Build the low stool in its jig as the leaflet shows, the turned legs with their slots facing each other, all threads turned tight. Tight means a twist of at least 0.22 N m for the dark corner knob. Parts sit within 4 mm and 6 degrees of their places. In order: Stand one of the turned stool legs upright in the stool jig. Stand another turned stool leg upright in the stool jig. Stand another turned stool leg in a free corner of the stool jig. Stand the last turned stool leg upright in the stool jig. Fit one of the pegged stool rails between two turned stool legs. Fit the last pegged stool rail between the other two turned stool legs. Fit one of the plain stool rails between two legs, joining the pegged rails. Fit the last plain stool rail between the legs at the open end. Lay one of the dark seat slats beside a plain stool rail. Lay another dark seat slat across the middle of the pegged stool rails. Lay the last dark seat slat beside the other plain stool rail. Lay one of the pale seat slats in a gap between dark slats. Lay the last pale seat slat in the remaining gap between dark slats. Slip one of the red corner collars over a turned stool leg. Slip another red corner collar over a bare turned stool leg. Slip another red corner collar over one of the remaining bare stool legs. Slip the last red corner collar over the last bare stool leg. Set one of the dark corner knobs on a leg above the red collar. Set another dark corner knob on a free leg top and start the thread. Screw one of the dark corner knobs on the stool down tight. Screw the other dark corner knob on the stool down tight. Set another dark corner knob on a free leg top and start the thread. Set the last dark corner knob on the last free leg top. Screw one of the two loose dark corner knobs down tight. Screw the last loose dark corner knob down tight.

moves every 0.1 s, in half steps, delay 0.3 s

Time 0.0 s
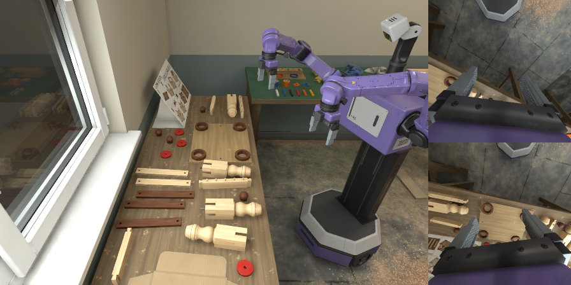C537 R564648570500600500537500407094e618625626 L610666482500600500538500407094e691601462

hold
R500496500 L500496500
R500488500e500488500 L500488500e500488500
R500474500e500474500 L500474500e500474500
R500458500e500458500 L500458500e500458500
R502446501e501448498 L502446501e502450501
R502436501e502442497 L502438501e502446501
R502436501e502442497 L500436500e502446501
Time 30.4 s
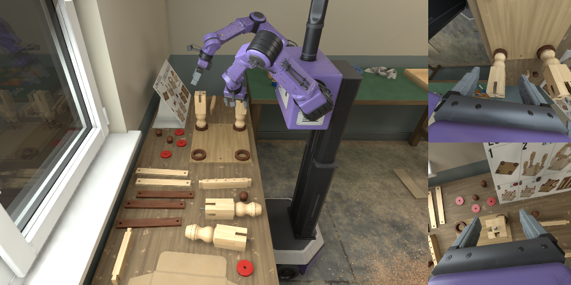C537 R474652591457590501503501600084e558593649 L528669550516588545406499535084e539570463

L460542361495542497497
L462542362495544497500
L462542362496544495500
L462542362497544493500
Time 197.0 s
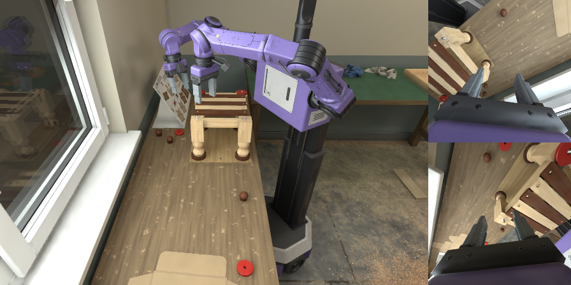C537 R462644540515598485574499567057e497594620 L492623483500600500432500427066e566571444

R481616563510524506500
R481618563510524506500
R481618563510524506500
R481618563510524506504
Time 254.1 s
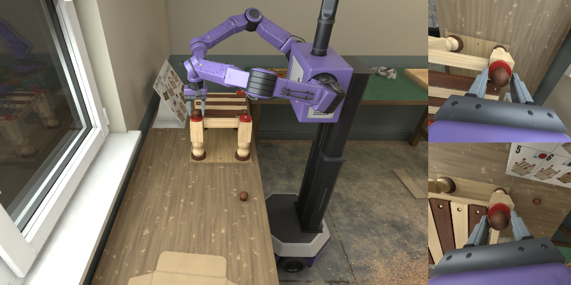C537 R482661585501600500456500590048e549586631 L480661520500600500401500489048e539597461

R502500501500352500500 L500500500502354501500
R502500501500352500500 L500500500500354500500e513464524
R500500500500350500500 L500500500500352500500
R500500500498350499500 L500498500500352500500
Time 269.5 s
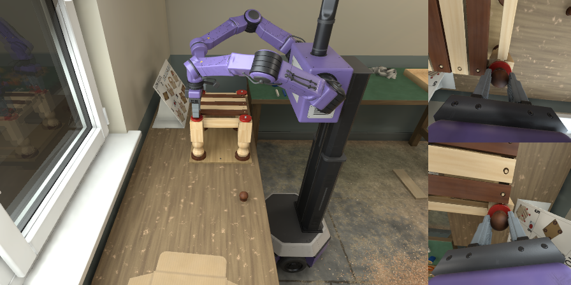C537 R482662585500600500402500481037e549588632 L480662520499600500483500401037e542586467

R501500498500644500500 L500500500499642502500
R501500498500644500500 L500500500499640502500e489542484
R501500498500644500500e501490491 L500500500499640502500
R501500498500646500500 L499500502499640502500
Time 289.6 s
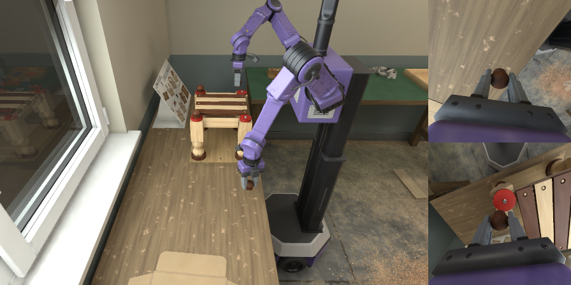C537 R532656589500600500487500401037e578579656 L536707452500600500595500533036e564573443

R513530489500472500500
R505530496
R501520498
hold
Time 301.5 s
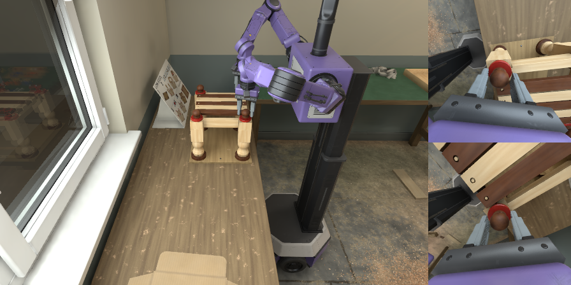C537 R537661584500600500405500531048e575576652 L536661519500600500403500522048e554587440

R500498500500352500500 L500498500500358500500e528446527
R503498499500352500500 L500498500500358500500
R502500501500352500500 L500498500500358500500e531446533
R500500500500370500500 L498498499500374500500
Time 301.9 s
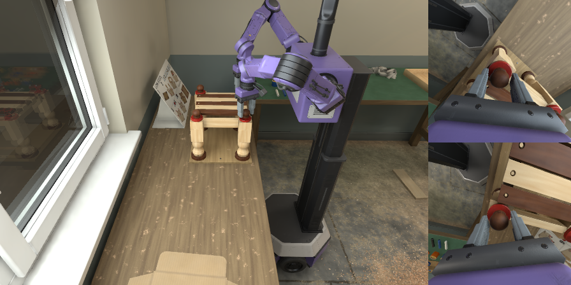C537 R537661584500600500415500448048e575578653 L536661519500600500418500443048e558578444

R500500500500414500500 L500498500500416500500
R500500500500458500482 L500500500500460500481
hold
hold
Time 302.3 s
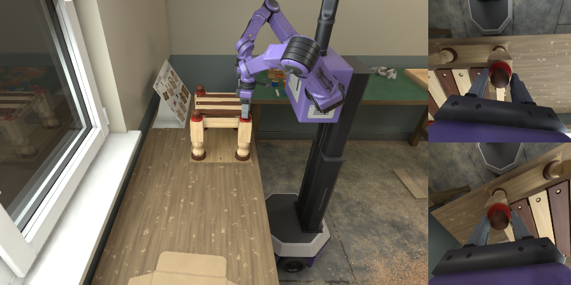C537 R537661584500600500483500401048e574579654 L536661519500600500485500401048e564569449

hold
hold
hold
hold
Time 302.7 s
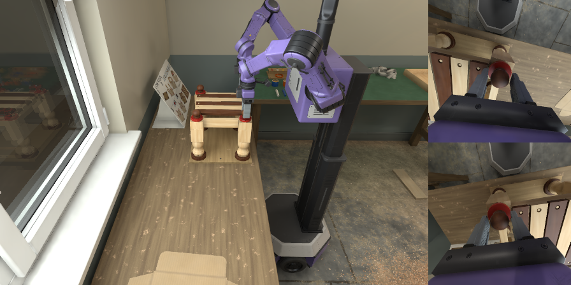C537 R537661584500600500501500400048e574579654 L536661519500600500503500400048e565567451

hold
R500500500500518500490 L500500500500518500500
R500500500500562500500 L500500500500560500490e483528478
R500500500500606500500 L500500500500602500500
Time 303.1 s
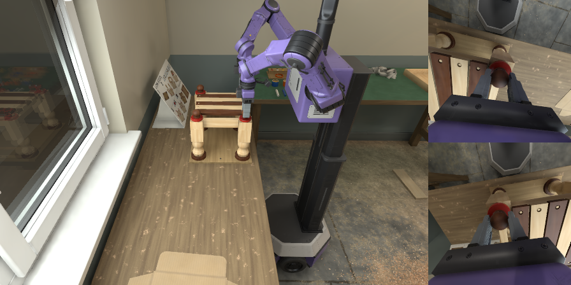C537 R537661584500600500501500400037e574579654 L536661519500600500503500400037e565567451

R501500498500634500500e503492495 L500500500500630500500e467558459
R501500498500644500500 L500500500500640500500
R501500498500648500500 L500500500500642500500e468560464
R500500500500648500500 L500500500500642500500
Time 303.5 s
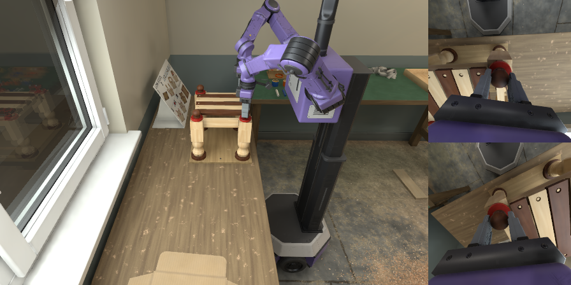C537 R537661584500600500463500407037e574579654 L536661519500600500466500406037e563570449

R500500500500648500500 L500500500500644500500e474558473
R500500500500648500500 L500500500500644500500
R500500500500648500500 L500500500500644500500
R501500498500648500500e504488493 L500500500501642498500e481554481
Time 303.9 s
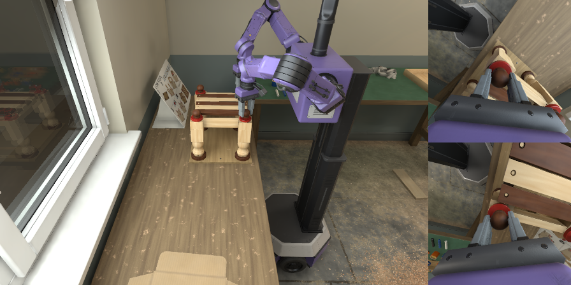C537 R537661584500600500406500467037e575578653 L536661519500600500408500462037e558580443

R501500498500648500500 L500500500500642500500
R501500498500648500500 L500500500501642498500e483554482
R500500500500648500500 L500500500500644500500
R500500500500648500500 L500500500500644500500e485552491
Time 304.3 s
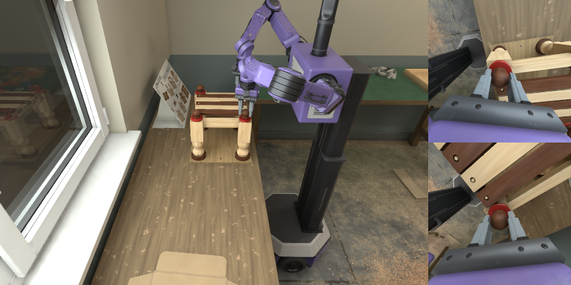C537 R537661584500600500414500550037e575577653 L536661519500600500410500543037e554589439

R500500500500648500500 L502500501500644500500
R500500500500648500500 L500500500500644500500
R500500500500648500500 L500500500501644498500e489548495
R500500500500648500500 L500500500501644498500
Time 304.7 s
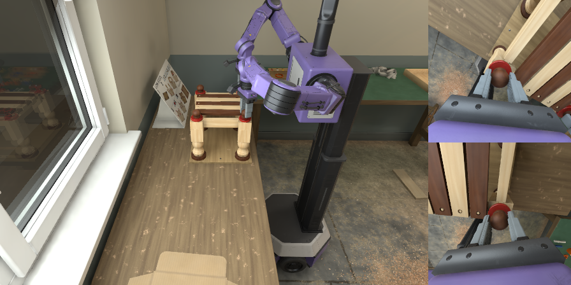C537 R537661584500600500482500598037e576575652 L536661519500600500472500596037e551597437

R500500500500648500500e506482487 L500500500500642500500e489550498
R500500500500648500500 L500500500500642500500
R500500500500648500500 L500500500500642500500e491552499
R500500500500648500500 L500500500500644500500
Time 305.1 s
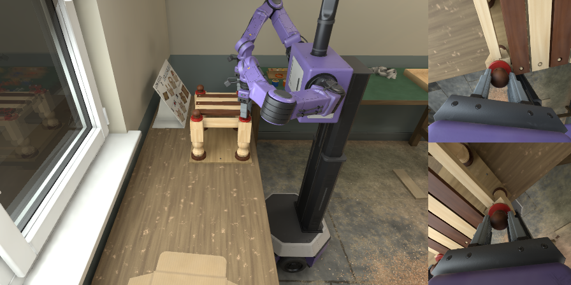C537 R537661584500600500563500577037e577573650 L536661519500600500553500585037e549605436

R500500500500648500500 L501500503500644500500
R500500500500630500500 L501500503500626500500e492544505
R500500500500586500500 L501500503500584500500
hold
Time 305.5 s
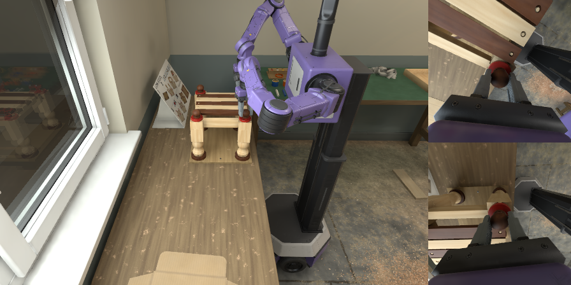C537 R537661584500600500600500502037e578570648 L536661519500600500598500517037e548614436

hold
hold
hold
R500500500500500500511 L502500501500498500511
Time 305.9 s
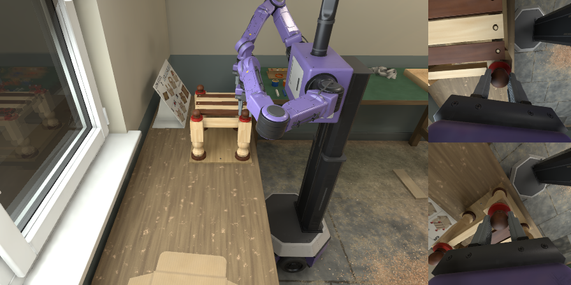C537 R537661584500600500590500456037e578569647 L536661519500600500596500471037e547619437

hold
hold
L500500500
R500500500500498500500 L500500500500498500500
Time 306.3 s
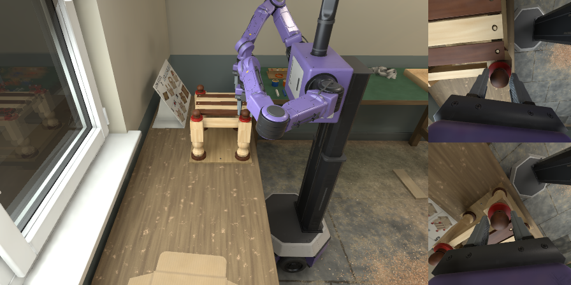C537 R537661584500600500589500455048e578569646 L536661519500600500596500470048e547619437

R501500498500462500500 L500500500500462500500
R500500500500414500500 L500500500500418500500
R500500500500376500500 L500498500500380500500e506462494
R502500501500360500500 L500498500502364501500
R500500500500354500500 L500498500502358501500
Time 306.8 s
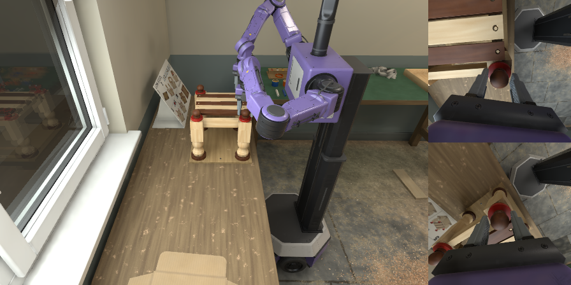C537 R537661584500600500592500460048e578569647 L536662519500600500597500476048e547619437

R500500500500352500500e497512510 L500500500500356500500e508452498
R500500500500352500500 L500500500500356500500
R500498500500352500500 L500500500500356500500e509456501
R500498500500352500500 L500498500500356500500
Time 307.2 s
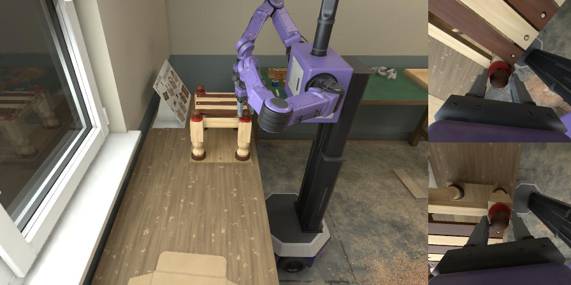C537 R537661584500600500594500534048e577572649 L536661519500600500588500547048e548611436

R500500500500352500500 L500500500500356500500
R500500500500352500500 L500500500500358500500e512452507
R500500500500352500500 L500500500500358500500
R500500500498352499500 L500498500500358500500e512460507
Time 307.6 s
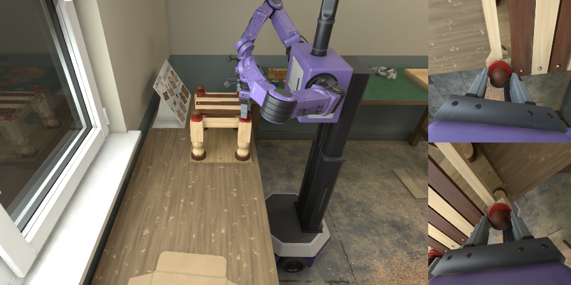C537 R537661584500600500535500594048e576573650 L536661519500600500523500597048e550603437

R500500500498352499500 L500498500500356500500
R500500500500352500500 L500498500500356500500
R500500500500354500500 L500500500500356500500e518450513
R502500501500354500500 L501500498500356500500
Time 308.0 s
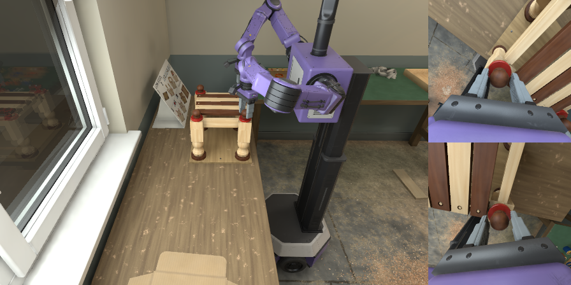C537 R537661584500600500451500587048e575576652 L536661519500600500444500583048e552595438

R500500500498352499500 L501500498500356500500e520450517
R501500498498352499500 L500498500500356500500
R500500500500352500500 L500500500500358500500e523448523
R500500500499352502500 L500500500500358500500
